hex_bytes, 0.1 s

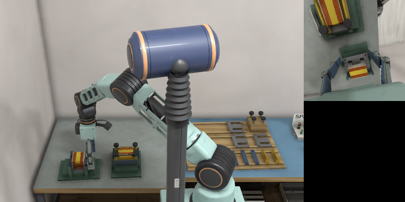R -256 1104 1375, 0 100 0, 8 0 -100, 102. Base. Camera 1170, 0 52 85, 100 1 0

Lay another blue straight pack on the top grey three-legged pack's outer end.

883802715800800800435800800800
